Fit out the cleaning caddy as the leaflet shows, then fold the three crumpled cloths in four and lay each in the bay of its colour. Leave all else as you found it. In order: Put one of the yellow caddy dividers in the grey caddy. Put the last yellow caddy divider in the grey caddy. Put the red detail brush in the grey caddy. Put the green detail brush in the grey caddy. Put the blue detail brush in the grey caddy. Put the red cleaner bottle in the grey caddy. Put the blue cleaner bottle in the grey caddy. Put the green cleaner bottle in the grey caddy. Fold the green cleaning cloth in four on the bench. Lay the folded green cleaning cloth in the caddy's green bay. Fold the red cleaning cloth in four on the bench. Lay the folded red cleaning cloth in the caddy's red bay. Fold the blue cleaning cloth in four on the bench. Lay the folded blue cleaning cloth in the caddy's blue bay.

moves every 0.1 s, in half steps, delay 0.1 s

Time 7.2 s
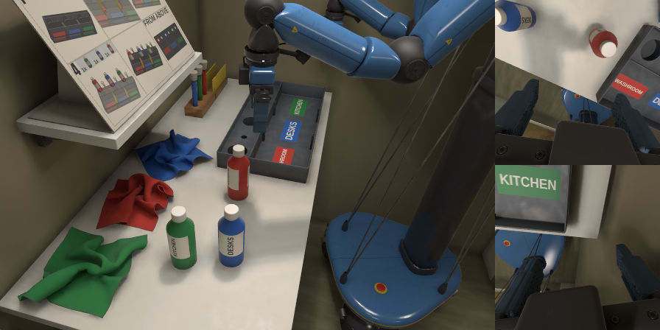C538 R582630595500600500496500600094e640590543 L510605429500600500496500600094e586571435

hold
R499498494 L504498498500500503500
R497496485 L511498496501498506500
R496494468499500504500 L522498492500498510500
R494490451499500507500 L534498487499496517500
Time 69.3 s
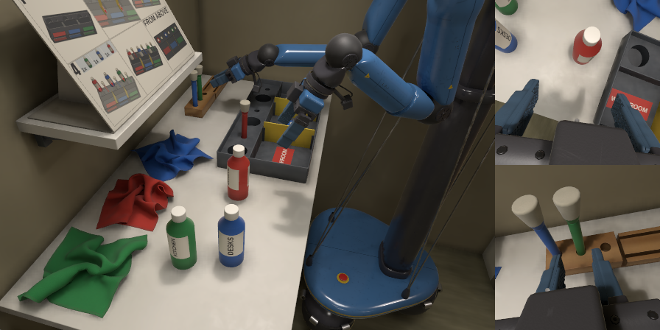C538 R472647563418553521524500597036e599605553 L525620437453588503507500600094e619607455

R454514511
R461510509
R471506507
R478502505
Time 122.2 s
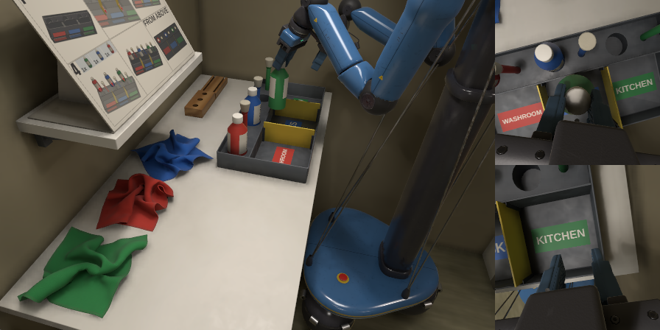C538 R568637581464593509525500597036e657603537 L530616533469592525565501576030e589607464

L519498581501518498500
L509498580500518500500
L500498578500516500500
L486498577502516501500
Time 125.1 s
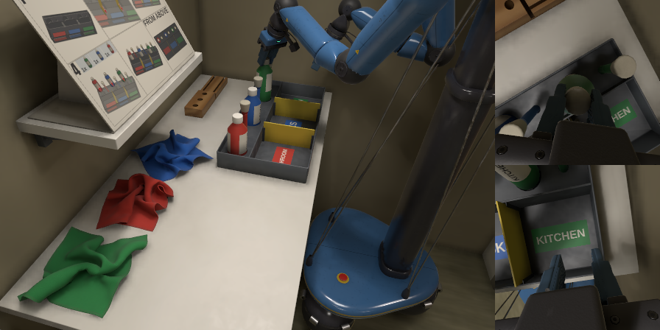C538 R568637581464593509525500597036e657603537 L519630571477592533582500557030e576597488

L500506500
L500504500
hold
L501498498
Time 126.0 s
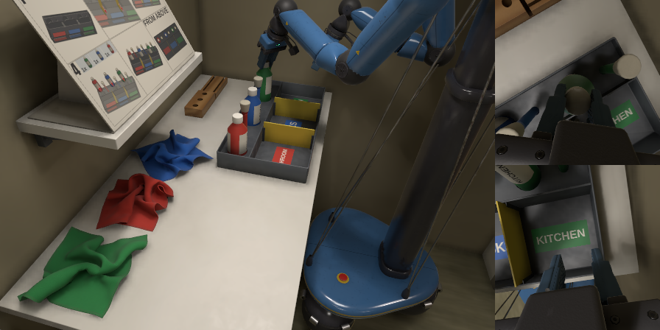C538 R568637581464593509525500597036e657603537 L519633571477592533582500557030e576597487

L501516498
L501518498
L501516498
L501512498
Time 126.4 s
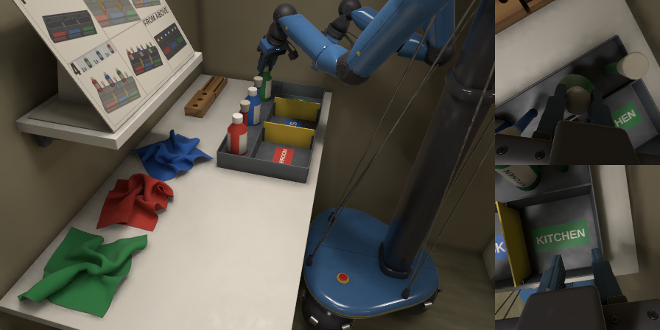C538 R568637581464593509525500597036e657603537 L519637571477592533582500557030e576597487

L500510500
L500506500
L501506498
hold
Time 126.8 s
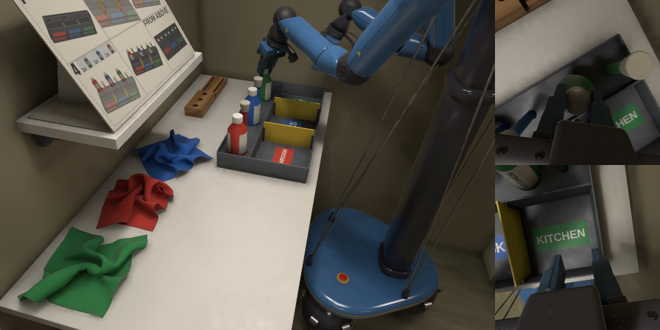C538 R568636580464593509525500597036e657603537 L519639571477592533582500557030e576598486

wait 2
L500506500498500499510
L500506500498500499513
L500504500
L501502498500500500522
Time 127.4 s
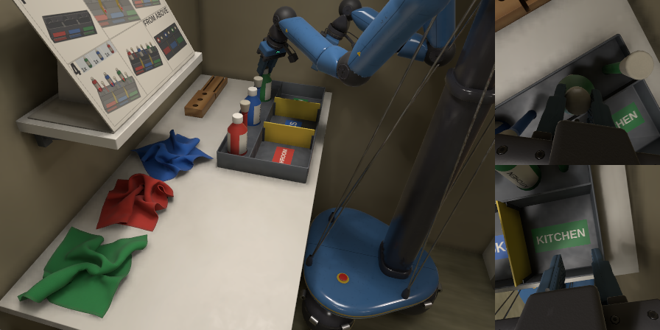C538 R568636580464593509525500597036e657603537 L519639571477592533582500557030e576598486

hold
hold
hold
hold
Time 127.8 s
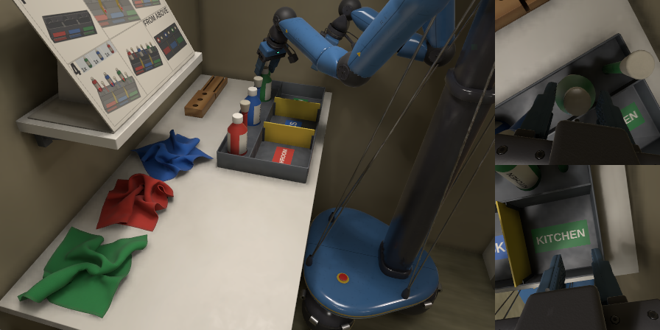C538 R568637581464593509525500597036e657603537 L519639571477592533582500557052e577598486

hold
L500492500
L503484497
L505474494
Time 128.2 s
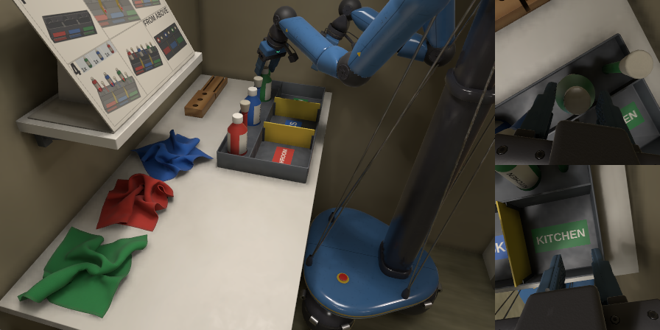C538 R568637581464593509525500597036e657603537 L519638571477592533582500557052e577598486

L505464488
L504458477499502502500
L500460466
L494472451496506502500
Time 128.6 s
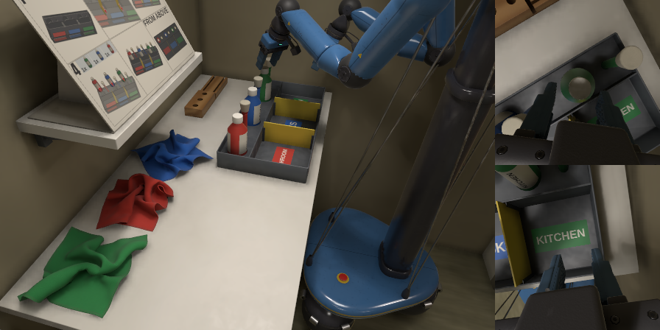C538 R568637581464593509525500597036e657603537 L520630567477591533583501556052e577598485

L488482436493510502497
L481490422490510502500
L478496414489512504500
L476498413491512505500
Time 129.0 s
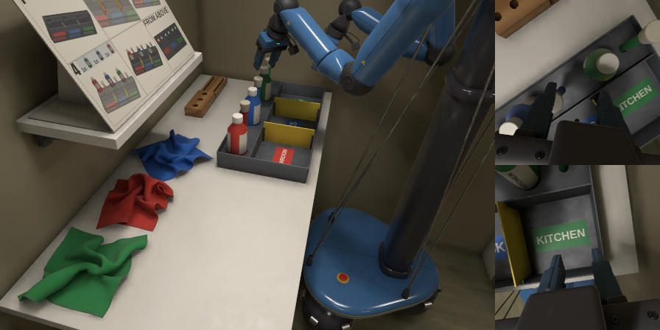C538 R568637581464593509525500597036e657603537 L517627552477593530586505550050e578601479

L478498411491512505500
L478498411489512504500
L478498411489514504500
L476498413489514504500
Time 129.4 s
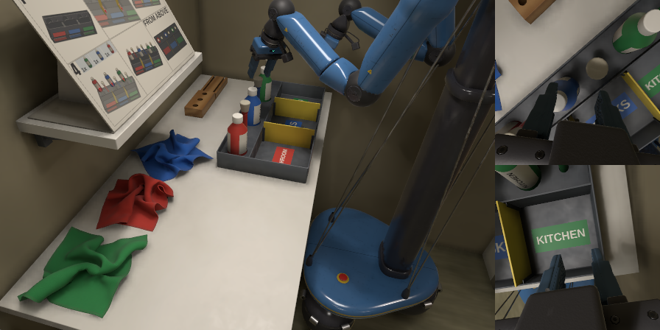C538 R568636580464593509525500597036e657603537 L512626533477594525590511541049e579604470

L476498413490512502497
L476498413490512502500
L478500411489512504500
L476500413489512504500
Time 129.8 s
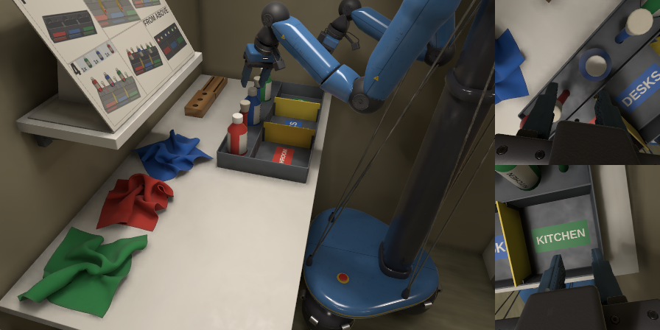C538 R568637580464593509525500597036e657603537 L507626513477595521594516531047e580606463

L476500413489514504500
L475506414490516502500
L472514417490518500500
L470522420487520497500
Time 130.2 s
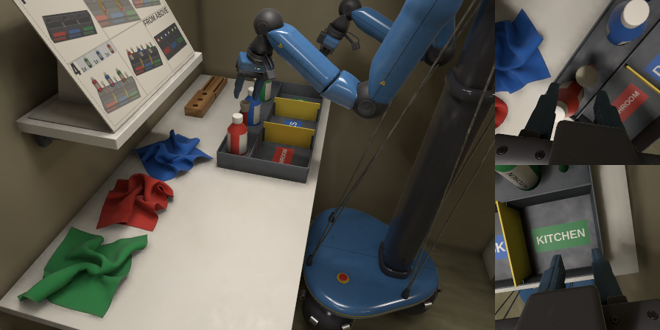C538 R568636580464593509525500597036e657603537 L501627494477596517596520518046e581606458

L466528422485522496497
L465530424487524497500
L466532422488524495500
L466532422487524494500
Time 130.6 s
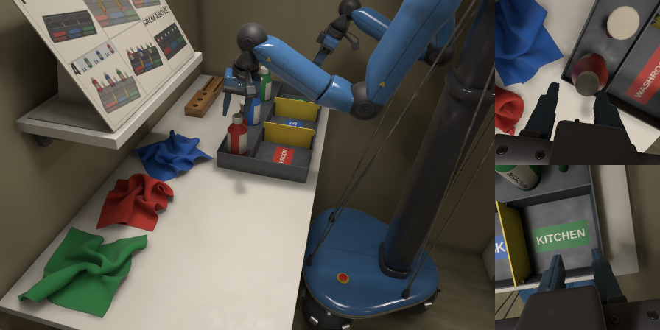C538 R568637581464593509525500597036e657603537 L494633477483598511598517499046e577606455

L467530423487522494500
L471528432488520495500
L473524441490518497500
L480516458493512499500
